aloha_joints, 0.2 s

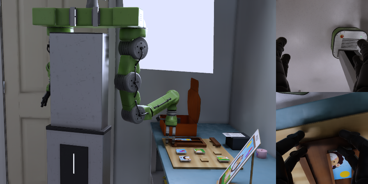R joints 34 -11 14 104 130 136 90, 343 -372 38, 0 0 -100, 99 10 0, 63, tips 18 -40 147, 18 39 147, -18 38 147, -18 -39 147. L joints 36 -40 88 65 61 -149 115, 355 393 187, 0 0 -100, 0 -100 0, 126, tips 18 74 147, 18 -74 147, -18 -74 147, -18 74 147. Torso joints 782. Base. Camera -1335 -558 560, 96 22 -14, 23 -97 3
[0.620, -0.694, 1.531, 1.136, 1.059, -2.595, 2.010, 1.00, 0.018, 0.074, 0.147, 0.018, -0.074, 0.147, -0.018, -0.074, 0.147, -0.018, 0.074, 0.147, 0.591, -0.194, 0.240, 1.816, 2.261, 2.365, 1.566, 0.50, 0.018, -0.040, 0.147, 0.018, 0.039, 0.147, -0.018, 0.038, 0.147, -0.018, -0.039, 0.147, 0.782, 0.000, 0.000, 0.000]

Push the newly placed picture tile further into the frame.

[0.620, -0.694, 1.531, 1.136, 1.059, -2.595, 2.010, 1.00, 0.018, 0.074, 0.147, 0.018, -0.074, 0.147, -0.018, -0.074, 0.147, -0.018, 0.074, 0.147, 0.591, -0.191, 0.238, 1.814, 2.261, 2.362, 1.568, 0.50, 0.018, -0.040, 0.147, 0.018, 0.040, 0.147, -0.018, 0.039, 0.147, -0.018, -0.039, 0.147, 0.782, 0.000, 0.000, 0.000]
